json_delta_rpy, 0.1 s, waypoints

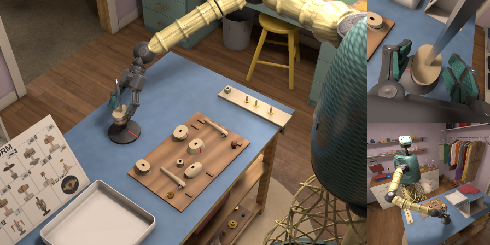R 827 -333 135, 34 66 -67, 89 -46 1, 71. Base. Camera 445 940 1400, 8 -69 -72, -100 -9 -2

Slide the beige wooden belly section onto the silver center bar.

{"arm": {"position": {"x": -40.3, "y": -44.9, "z": 35.8}, "rotation": {"roll": 0.3, "pitch": -0.2, "yaw": 0.4}, "grip": 0.61}}
